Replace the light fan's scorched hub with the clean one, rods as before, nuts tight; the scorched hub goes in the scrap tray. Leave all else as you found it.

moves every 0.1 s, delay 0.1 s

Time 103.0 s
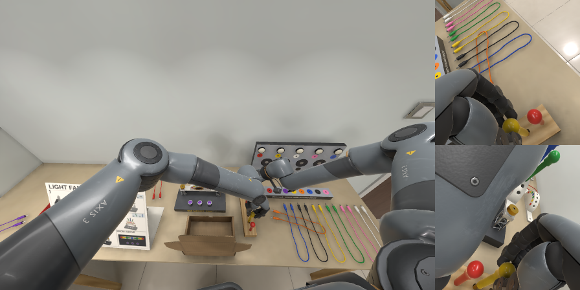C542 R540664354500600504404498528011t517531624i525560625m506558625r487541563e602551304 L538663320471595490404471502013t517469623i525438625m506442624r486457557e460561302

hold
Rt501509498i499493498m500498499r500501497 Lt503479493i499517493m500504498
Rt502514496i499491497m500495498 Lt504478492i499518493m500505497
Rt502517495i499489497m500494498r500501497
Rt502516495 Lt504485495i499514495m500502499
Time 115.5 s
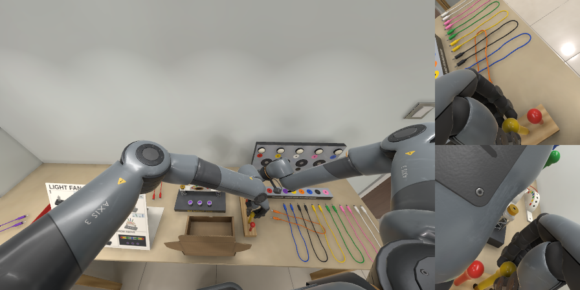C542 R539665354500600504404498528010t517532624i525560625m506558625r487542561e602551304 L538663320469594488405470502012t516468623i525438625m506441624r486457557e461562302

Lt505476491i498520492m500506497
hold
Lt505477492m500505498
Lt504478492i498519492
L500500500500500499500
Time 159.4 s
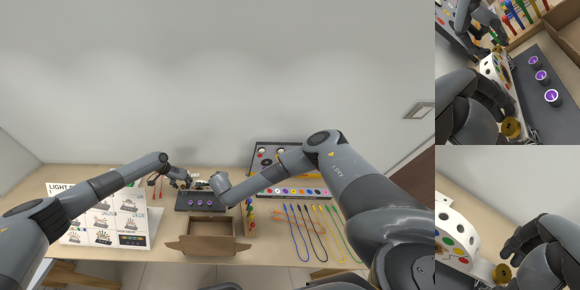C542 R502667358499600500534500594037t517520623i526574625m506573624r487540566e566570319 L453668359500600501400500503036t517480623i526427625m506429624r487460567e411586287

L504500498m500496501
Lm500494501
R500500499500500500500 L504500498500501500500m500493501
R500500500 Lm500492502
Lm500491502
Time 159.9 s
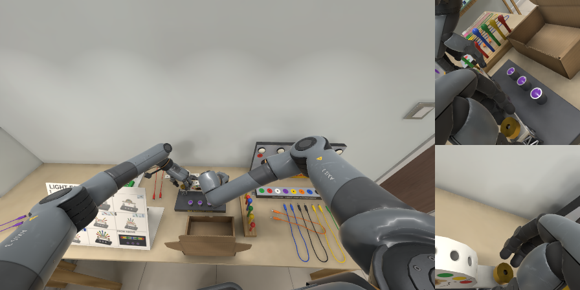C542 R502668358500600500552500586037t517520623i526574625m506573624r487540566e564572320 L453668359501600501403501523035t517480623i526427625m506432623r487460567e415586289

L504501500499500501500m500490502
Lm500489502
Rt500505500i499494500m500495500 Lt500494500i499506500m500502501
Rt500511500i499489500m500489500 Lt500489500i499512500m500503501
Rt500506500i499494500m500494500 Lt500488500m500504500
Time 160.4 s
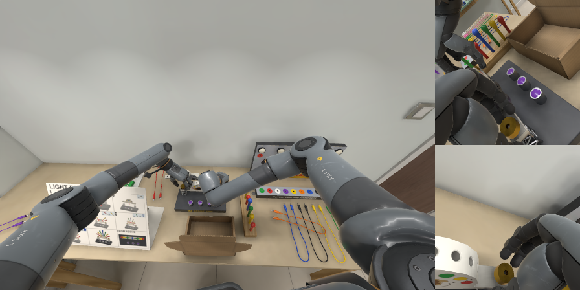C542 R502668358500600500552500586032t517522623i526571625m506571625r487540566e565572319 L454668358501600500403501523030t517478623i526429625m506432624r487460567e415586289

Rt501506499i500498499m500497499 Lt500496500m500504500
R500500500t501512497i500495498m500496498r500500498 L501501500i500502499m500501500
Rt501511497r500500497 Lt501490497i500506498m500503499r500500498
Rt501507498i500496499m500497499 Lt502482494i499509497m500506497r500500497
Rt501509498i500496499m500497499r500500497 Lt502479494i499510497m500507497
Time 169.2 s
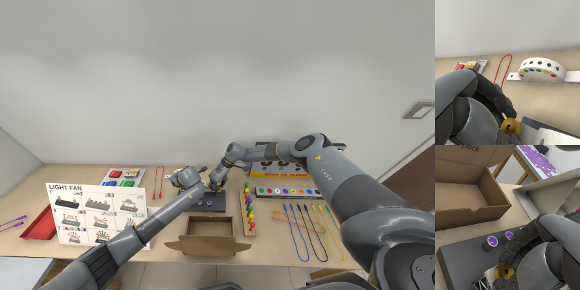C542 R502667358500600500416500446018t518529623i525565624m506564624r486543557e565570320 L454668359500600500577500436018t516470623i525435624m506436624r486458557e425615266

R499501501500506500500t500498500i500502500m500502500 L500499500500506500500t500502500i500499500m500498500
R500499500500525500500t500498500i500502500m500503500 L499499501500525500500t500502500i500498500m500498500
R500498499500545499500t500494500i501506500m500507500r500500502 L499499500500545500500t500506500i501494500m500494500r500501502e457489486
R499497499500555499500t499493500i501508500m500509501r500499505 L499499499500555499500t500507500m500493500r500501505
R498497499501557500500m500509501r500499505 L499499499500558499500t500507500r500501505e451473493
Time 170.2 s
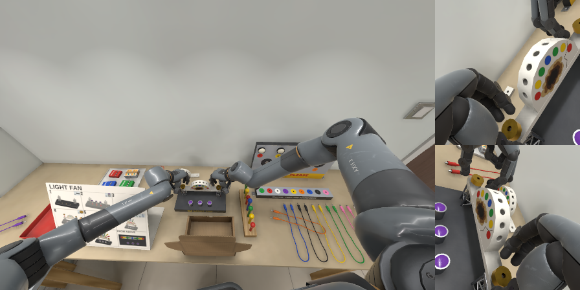C542 R502666358499600500437500578037t517520623i526573625m506575625r487540566e578557318 L454667358500600500445500416037t516480624i526427625m506426624r487460565e394591268

R501501500501535499500 L499499500499535499500
R500501499501534499500 L499499501500535500500
R499501500500534499500 L500500500500535499500
R499502500500536499500e479512504 L501500500499536499500
R499503501500543498500 L501501500499544499500
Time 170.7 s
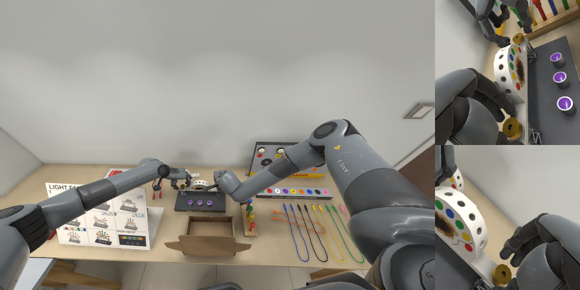C542 R502667358499600500499500600037t517520623i526573625m506574625r487540566e570562320 L453667358500600501406500467037t517480624i526427625m506426625r487460567e400584279

R498503501500549498500e466521503 L501501500499550499500
R499503500500534499500 L502501498499536499500
R499501500500514499500 L504500498499515500500
L503500497m500494501
L504500497m500493501
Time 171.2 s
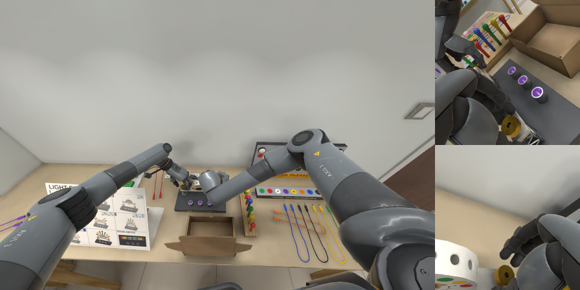C542 R502668358500600500552500585037t517520623i526573625m506574625r487540566e561568320 L453668358501600500403501523034t517480624i526427625m506432624r487460567e414585288

R500500499 Lm500492501
Lm500491501
Lm500490502
R501501500 Lm500490502
Lm500489502
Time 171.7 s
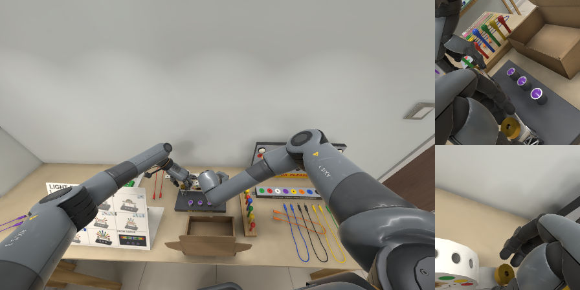C542 R502668358501600500552500585037t517520623i526573625m506574625r487540566e561568321 L453667358501600500403501523035t517480624i526427625m506431624r487460567e414585289

Lm500489502
Lm500488502
hold
Rt500504501i499494500m500495500 Lt500493500i499506500m500501501
Rt500509501i499489500m500489500 Lt500488500i499511500m500508501
Rt500511500i499492500m500489500 Lt500494499i500503499m500501500
R500500500t500505500i499494500m500495500 Lt501487496i500506498m500505498r500500497
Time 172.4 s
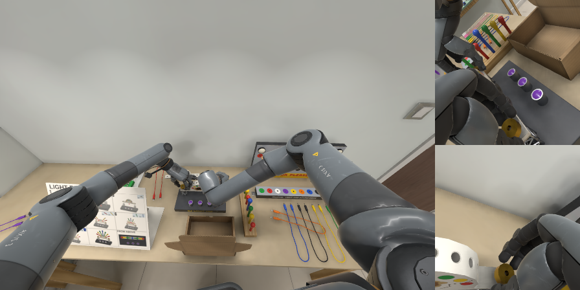C542 R502668358500600500552500585022t517527624i525565625m506565625r487540566e561568321 L454667358501600500403501523022t517473624i525435625m506435625r487460567e414585289

R499500500t500502499i500498499 L500501500t502481494i499507498m500507497
Rt501509497i499494498m500497498r500500499 Lt502479494i499509498m500507498r500500497
Rt501517495i499491497m500493497r500500497 Lm500507498r500500497
Rt502520494i499490497m500491496 Li499509497r500500497
R500499500500489501500i499490497r500500497 L502500500500489500500t501481494r500500497
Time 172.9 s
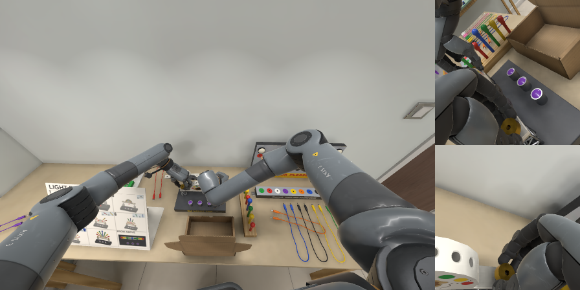C542 R502668358500600500552500585017t517529623i525563624m506563624r487541564e561568321 L453668358500600500403500523017t517470623i525436624m506437623r487459562e414585289

R500499500500467501500t502519494i499489497m500491497r500500497e519485500 L501501501500467501500r500500497
R500499500500453501500t502514496i499491498m500493498 L501500501500453501500i499508498
R500499499500456500500t502515496r500500497e524483498 L500500501501455500500t502481494r500499497e464493476
R500500500500461501500t502517495i499490497m500492497r500500497 L500501501501461500500
R500500500500464501500t502516496e518488496 L500501501500464500500e481498482
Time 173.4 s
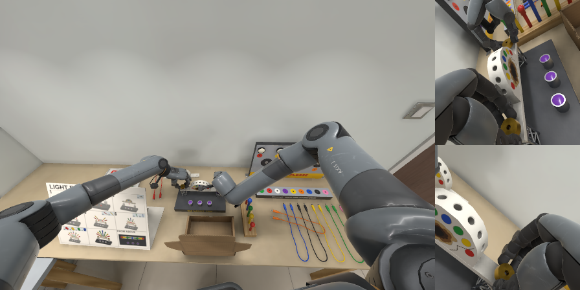C542 R501668358500600500484500599017t517529623i525563625m506563624r487541560e572561320 L454668358499600500411499455017t517470623i525436624m506437623r487459558e397583277

R500500500500465501500t502513496i499492497m500494497r500501498 L500501501500465500500r500499499e489514478
R500500500499466501500t502515496i499491497m500493497r500501498 L501500501501465500500
R500500500499466501500t502514496i499492497m500494497 L501500501501464500500
R499500500499460501500t502516495r500501499 L501501501501460500500
R499500500499452501500t502518494i499491497m500493497 L501500501500451501500
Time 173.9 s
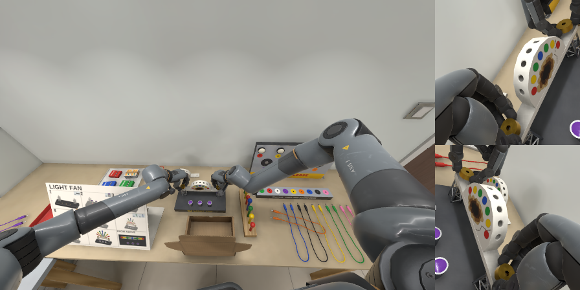C542 R502668358500600500425500566017t517528623i525562624m506562624r487542557e580559317 L454667358500600500459500409017t516471623i525437624m506437623r486458557e396596265

R500500500500445501500t502521493i499490497m500493497 L501500501500444501500
R501500501500442501500 L500500502501440501500
R500500501499442500500t502520494r500501500 L500500501500440502500t505481494m500508497r500499499e549529506
R500501501499441500500m500492497 L500500501500440502500
R499500502499452501500 L500499500500451502500
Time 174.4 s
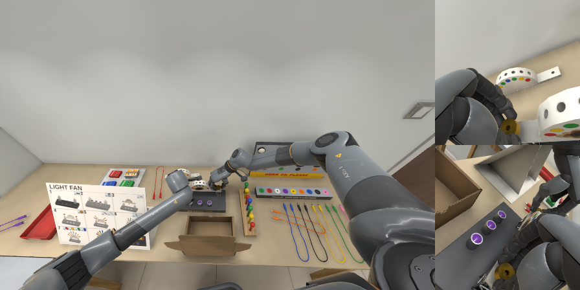C542 R502668358500600501406501465017t517529623i525563625m506562624r486543557e571569319 L454667359501600501561500420017t516470623i525437624m506437624r486457556e418614263

R499500501499475501500 L501499500499474502500
R500500501 L501499500499492501500
hold
hold
Rt501511497i499493498m500495498 Lt502490497i500505498m500504498
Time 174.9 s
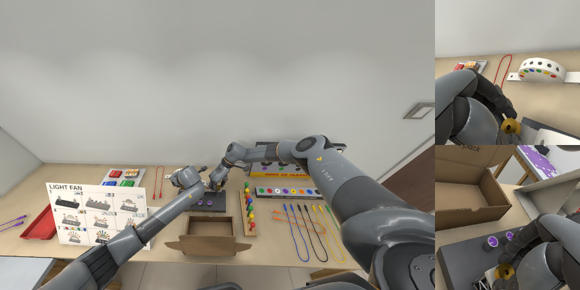C542 R502667358500600500416500445017t518529623i525563625m506562624r486543557e566571319 L454667359500600501577500437017t517470623i525436624m506437624r486457556e426615266

R500500501500502500500t500501500i500499500m500499500 L501499500499501500500t500499500i500501500m500501500
R500500501500503500500t500499500i500501500m500501500 L501499500499502500500t500501500i500499500m500499500
R499500500500506500500t500499500i500502500m500502500 L500499500500506500500t500502500i500499500m500499500
R499499500500524499500t500498500i500502500m500502500 L500499500500525500500t500502500i500498500m500498500e473495492
R499498500500545499500t500498500i500502500m500503500 L499499500500545500500t500502500i500498500m500498500
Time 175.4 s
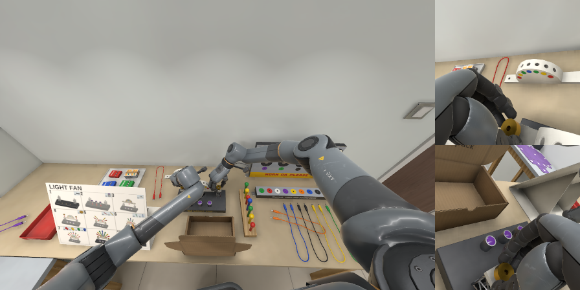C542 R502667358500600500408500461022t517527623i525566625m506564624r486543557e570569318 L454667359500600501565500424022t516473623i525434624m506434624r486457556e420614264

R499497499501555500500t500492500i501509499m500509500r500499503 L498499498499555500500t500507500i501493500m500493500r500501503
R499497498501558500500t500493500i501509499m500510500r500499505 L498499498500558500500t500508500r500503506e451472492
R499498498500557500500t500495500i501506499m500506500r500499505 L498499499500557499500t500506500r500502507
R499499500500554500500i500501500r500499505 L497500500499555499500t500502500i500498500r500502507
R499500500501547500500r500499505e486484507 L497501501499548499500
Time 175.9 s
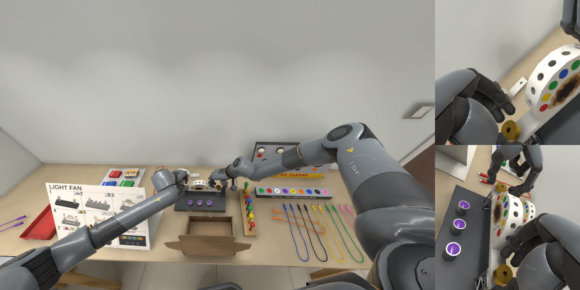C542 R501666358500600499420500561037t517520623i526574624m506573624r487542562e579557318 L455666358499600500467499406037t516480623i526428624m506427624r487459563e397599263

R500501500501540499500r500499504 L497500501500540499500r500500503
R501501499500536499500r500499503 L498500501500536499500
R501501499500534499500e489508503 L499499501499535499500r500500501
R500501499501534499500 L499499501499534499500
R500502499500534499500 L500500500499534499500
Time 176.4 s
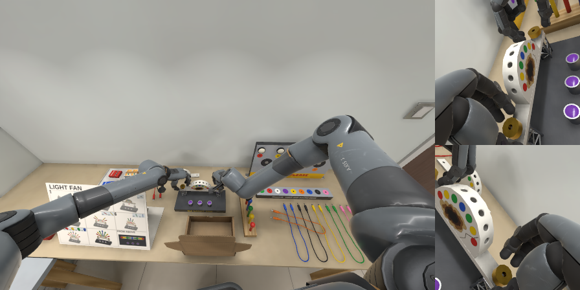C542 R502667358499600500478500598037t517520623i526573624m506573624r487540567e573559320 L453667358500600500414500449037t516480623i526427624m506427624r487460566e395583276

R499501500500534499500 L500501499499536500500
R498502500500542499500e476518503 L501501500499543500500
R498503500500549499500e467521503 L501502499499550499500
R499503499500536499500 L502500498499537498500
R499502499500515499500 L503500498499516499500
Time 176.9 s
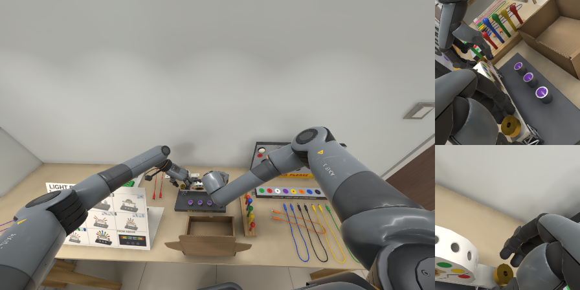C542 R502667358500600500550500587037t517520623i526573624m506573624r487540567e562567320 L453667358501600501402501520034t516480623i526427624m506431623r487460566e413585288

Rt499500500 Lm500494501
R500499499 L503500498m500493502
L503500498
Lm500492502
Lm500491502
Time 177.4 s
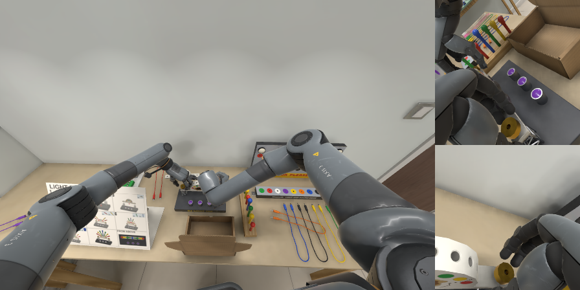C542 R502668358500600500552500585037t516520623i526573624m506573624r487540567e561568321 L453667359501600501403501523035t516480623i526427624m506430624r487460566e414585289

Rt500504500i500496500m500496500 Lt500495500i500504500m500501501
Rt500510500i499491500m500490500 Lt500490500i499509500m500503500
Rt500512500i499489500m500489500 Lt500488500i499511500m500504500
Rt501503500i500499500m500499500 Lt500496500i500504500m500504500
R499500500t501509498i500497499m500497499r500500498 Lt500502500i500504500m500504501
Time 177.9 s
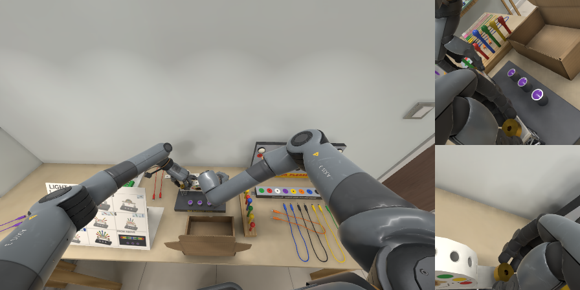C542 R502668358500600500552500585020t516528624i525565625m506564625r487540567e561568321 L454667358501600500403501523021t516473624i525436625m506435624r487460566e414585289

Rt502516495i500494498m500495497r500500497 Lt501498499i500501500m500499500
Rt502519494i499491498m500492497 L500501500t501489498i500505499m500502499r500500499
Rt502519494i499490498m500491497r500500497 Lt502480495i499508498m500505497r500500497
R501500501500491500500r500500497 L500500500500491501500t502477493i499510496m500508496
R501500502500469500500i499491497 L500501501500469501500t502479493i499511496m500507497r500500497
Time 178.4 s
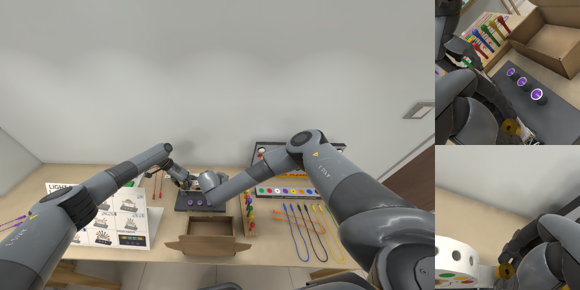C542 R501668358500600500547500588017t516530623i525564624m506563624r487540563e562567321 L454668358500600500402500518017t516471623i525437625m506437623r487460564e412585288

R500499501500454501500r500500497e526480499 L500501501500454501500t503479493i499512496m500508497r500500497e457497471
R500499500500456501500 L500500501501456500500m500507498r500500497
R500500501500462501500 L500500501501462500500r500500497
R500500501500465501500t503519494r500501497e516488497 L499500501500465500500r500500497
R500500501500465501500 L500501501500466499500e487508479
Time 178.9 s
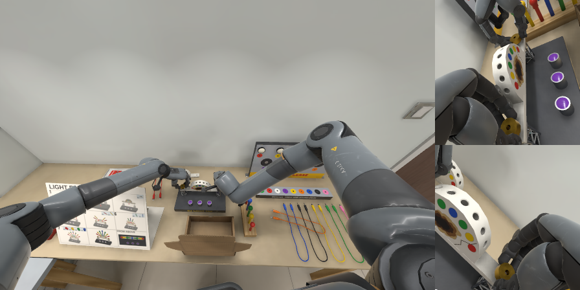C542 R501668358500600501474499597017t516530623i525564624m506563624r487541559e573560320 L453667358499600500416499446017t516470623i525437624m506437624r487460560e395582276

R500500501499466500500 L500501501500466499500r500499498
R499499501499466500500 L500500501501465500500
R499500501500463501500m500493497r500501499 L501501501500462501500
R499500501500454501500 L501500501500454501500m500508497r500499499
R499500501499446501500 L500500501501446501500
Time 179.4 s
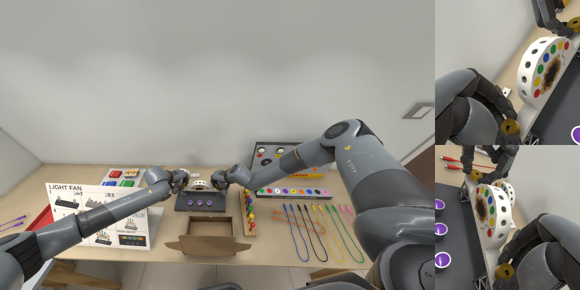C542 R502668358501600501417500556017t517529623i525563624m506562624r487542557e580560317 L454667358500600499472499404017t515470623i525437624m506437624r487459558e397598264

R500500501499443501500 L500500502501442501500
R500500501499441501500 L500500501500440501500
R500501501499440501500 L500499501500439501500e553524513
R499500501499446501500 L500499500500445501500
R499500501500468500500 L500499499500467501500
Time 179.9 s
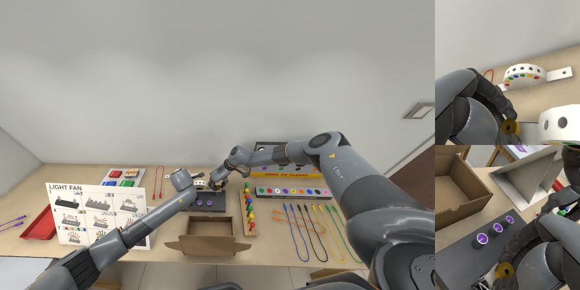C542 R502667358500600500411500454017t518530623i525564624m506563624r486542556e568570319 L454667359501600501571500429017t515470623i525437624m506437624r487458557e421614264

R499500500500489500500 L500499499499489501500
hold
R499500500 L501499499
Rt500513496i500493498m500495498 L500499499t503486496i499509497m500506497r500499499
R499500500500501500500t500504499i500498500m500499500 Lt501496499i500503499m500502499r500499500
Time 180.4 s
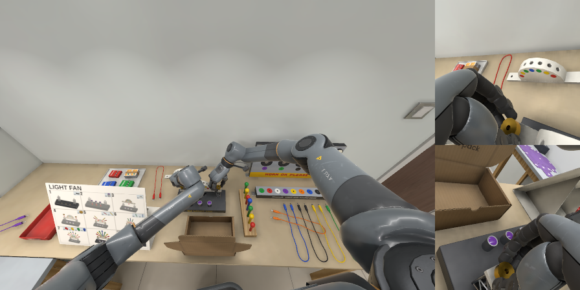C542 R502667358500600500416500446017t518530623i525565624m506563624r486542556e565571319 L454667358500600500577500437017t516470623i525437625m506437624r487458557e424615266

Rt500499500i500501500m500501500 L500499499500501500500t500501500i500499500m500499500r500501500
R499500500500502500500t500499500i500501500m500501500 L500499500500502500500t500501500i500499500m500499500r500501501
R499500500500508500500t500498500i500502500m500502500 L500499500500508500500t500502500i500499500m500498500
R500499500500527500500t500498500i500503500m500503500 L500499500500527500500t500502500i500498500m500498500
R500498499500546500500t500494500i501507500m500507500r500499502 L499498500499546500500t500506500i501494500m500494500r500500502e456487486
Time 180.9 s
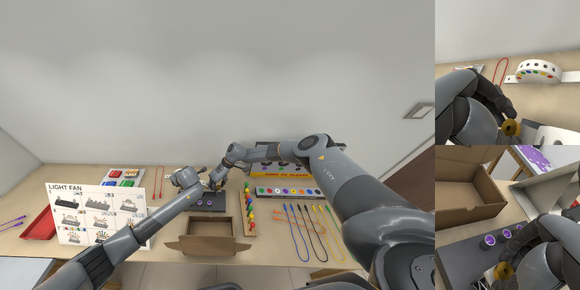C542 R502667358500600500407500463022t518527623i525567624m506564624r486542556e570569318 L454667359500600500564500423023t516473623i525434625m506434624r487458557e420614264

R499497498500556500500t499493500i501507500m500510501r500499505 L499498499500556499500t501509500i501492500m500492500r500501505
R498497498501558500500i500504500m500510501r500499505 L499499499500558499500t501507500m500494500r500502506e451471493
R498499499501557500500t499497500m500509501r500499506 L498500499500558499500t501503500r500501506
R498499501500554500500m500503500r500499505 L498500501500555498500r500500504
R500500501500546499500m500499500r500499505 L498500501500547498500t500499500r500500503
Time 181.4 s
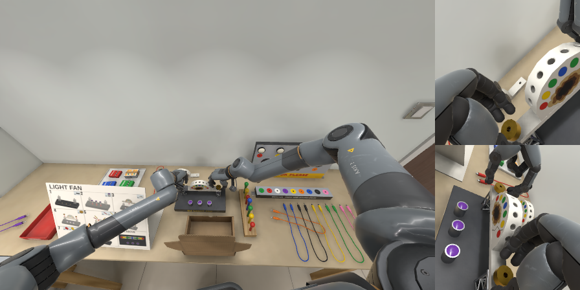C542 R501666358499600500422500562038t517520623i526573624m506576625r487540564e580558318 L455667358499600500465500406038t517481623i526427625m506427624r487460565e397598264

R502501500500538499500m500497500r500500503 L498499501500538499500
R502501500501535499500 L498499501500535500500
R501501500501534499500e489510503 L499499501499534500500
R500501500500533499500 L499499500499533499500
R499501500500533499500 L500499500499534499500
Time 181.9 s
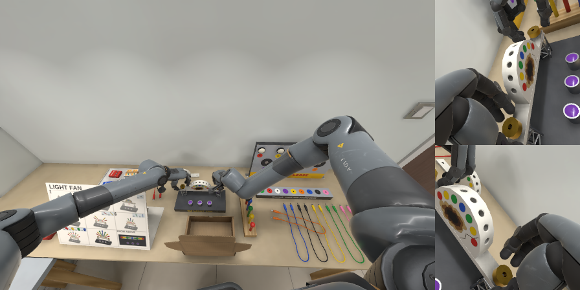C542 R502667358499600500478500598037t517520623i526573624m506574624r487540567e573559320 L453667358499600500414499449037t517480623i526426625m506427624r487460566e395582276

R498501500500535498500 L501500501499536499500e524511516
R498502500500543498500 L501501500499544499500
R499503501501550499500e469523502 L501503498499551499500
R500503500500535499500 L502501499499536499500
R499501500500514499500 L504500498499515500500
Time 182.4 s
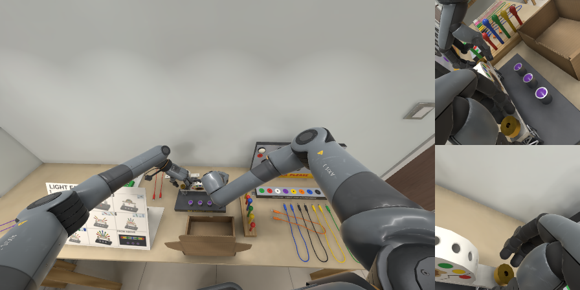C542 R502667358500600500550500587037t517520623i526573624m506574624r487540567e563567320 L454667358501600500402501520035t517480623i526426625m506431623r487460566e414586288

R500500499 Lm500494502
R500499499 Lm500493502
Lm500492502
L503501500m500491502
Lm500490502
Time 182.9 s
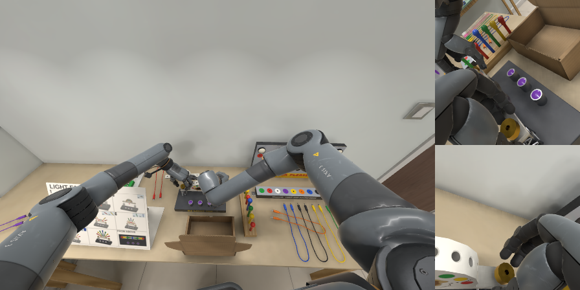C542 R502667358500600500552500585037t517520623i526573624m506574624r487540567e562568321 L454667358501600500403501523035t517480624i526426625m506431624r487460566e414586289

R501500501 Lm500490502
Lm500489502
hold
Lm500489502
Lm500488501
Rt500504500i500496500m500495500 Lt500495500i499506500m500502501
Rt500510500i499490500m500490500 Lt500489500i499511500m500504500
Rt500511500i499489500m500489500 Lt500489500i499511500m500506500
Rt500502500i500499500m500499500 Lt500496500i499506500m500504500
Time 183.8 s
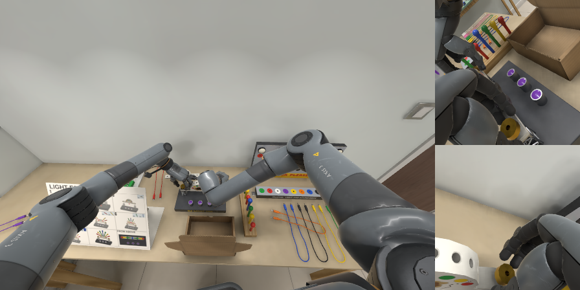C542 R502667358500600500552500586025t517526623i525567625m506567625r487540567e561568321 L454667358501600500403501523023t517474624i525434625m506434624r487460566e414586289

R499500501t500507498i500499499m500498498r500500498 L500501500t500500499m500501501
Rt501515495i500496498m500496497r500500497 Lt501492498i500504499m500502499r500500499
R500500500t502520494i499492498m500492497r500500497 Lt502484495i499507497m500505497r500500497
Rr500500497 L501501501500500500500t502478493i499510496m500508496
R501499501500489500500i499492498m500492498r500500497 L501501501500489500500t502480494r500500497
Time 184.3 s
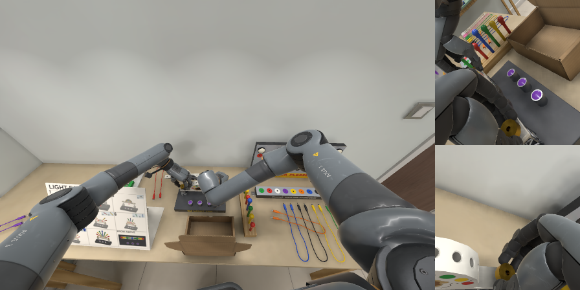C542 R501668358500600500552500586017t517530623i525564624m506564623r487540564e561568321 L454667358500600500403500523018t517472623i525438625m506437623r487460565e415586289

R501499501500467501500m500491497r500500497e520485500 L500500501501467501500i499511497r500500497
R501499501500453501500r500500497 L500500501501453501500r500500497
R501499500500454500500t502518494m500492497r500500497e526482497 L499500501501453500500r500500497
R501500501500458500500 L499501502500458500500r500500497e474497475
R501500501499460501500r500501498 L500501501500461500500e484512473
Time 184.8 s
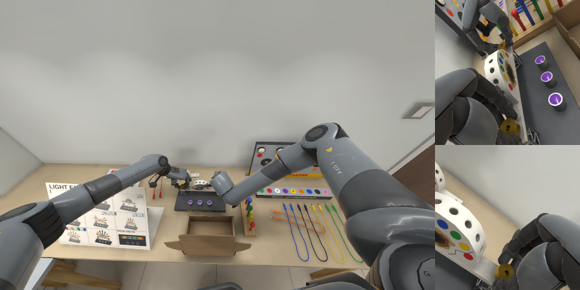C542 R501667359500600501498499600017t517530623i525563624m506563624r487540560e570562321 L454667358499600500406499466017t516471623i525437625m506437623r487460561e399585278

R501499501499462501500 L500500501501462500500e494529469
R500500501500462501500 L500500501501462500500r500499498
R500500501500460501500t501518494m500493497r500501499 L500500501500460500500
R500499501500453501500 L500500501500453501500
R500500502500448501500 L500500501500448501500r500498499
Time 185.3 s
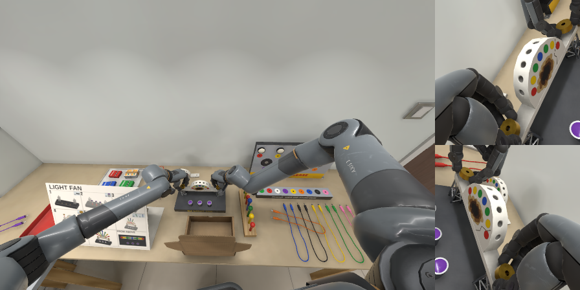C542 R501667358500600500425500566017t517529623i525563624m506563623r487542557e580560317 L454667358500600499460499408017t516471623i525438625m506437623r487459557e399603261

R500500502499444500500 L500500501501444501500
R501500502499441500500 L499500501500441501500
R500501502500441501500 L499500501500440501500
R500500502500443501500 L500499500499442502500
R500500502499463500500 L500499499499462502500
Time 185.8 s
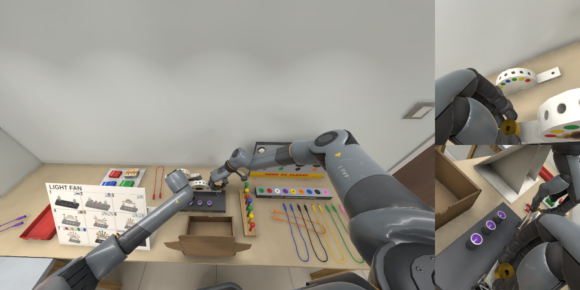C542 R502667358500600501406500467017t518530623i525563624m506563623r487542557e569569319 L454667359501600501561500420017t515471623i525438625m506437624r486457556e425618261

R499500501499485500500 L501499499499485502500
Rt499517495r500501499 L500499498
hold
R499500501t499514496i500493498m500494498 Lt504485496i499510497m500507498
R499500501500501500500t500505498i500497499m500498499r500499500 L500499499499501500500t501494499i500504499m500503499
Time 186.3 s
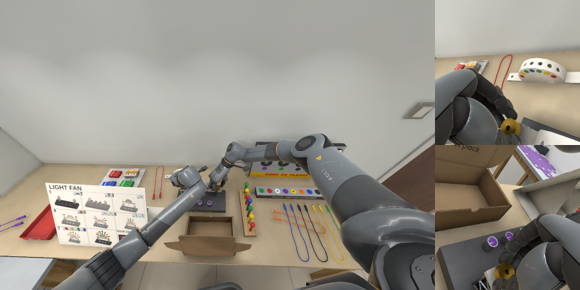C542 R502667358500600500416499445017t517530623i525564624m506563623r486543556e565571319 L454667359500600501578501437017t516470623i525437625m506436624r486457556e429618263

Rt501500500i500501500m500501500r500499501 Lt500501500i500499500m500499500
R499500501501502500500t501499500i500501500 L500500499500502500500t499501500e495498501
R499500501501505500500t500498500i500502500m500502500 L500500499500505500500t499502500i500499500m500498500
R499499500500523500500t500498500i500502500m500502500 L500499500499523499500t500502500i500498500m500498500
R499498499500543500500t499495500i500505500m500506500r500500501 L499498500499543499500t500505500i501494500m500495500r500500501
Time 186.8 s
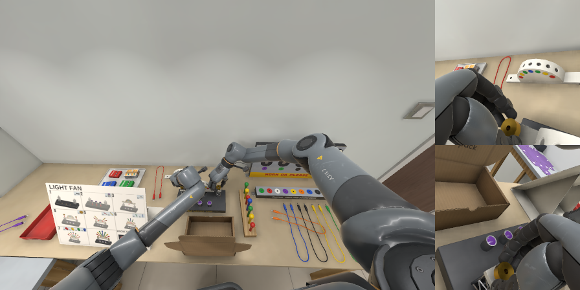C542 R502667358500600500412500453022t518527623i525567624m506565623r487542557e569569319 L454667359500600501572501431022t515473623i525435625m506434624r486457556e425617261

R499497499500555500500t499493500i501507500m500509501r500499505 L499498499500555499500t501508500i501491499m500492500r500501505e449486485
R499497498500559500500t499494500m500510501r500499505 L499499498500559499500t501508500i501493499m500494500
R498498499500558500500i500503500m500509501r500499505 L498499499500559499500t501503500m500497500r500501505e452467502
R498499501501556499500t499499501m500503501r500499505 L498500501500557499500i500499500r500501505
R500500501501551499500m500499501r500499504 L498500502500551498500r500501505
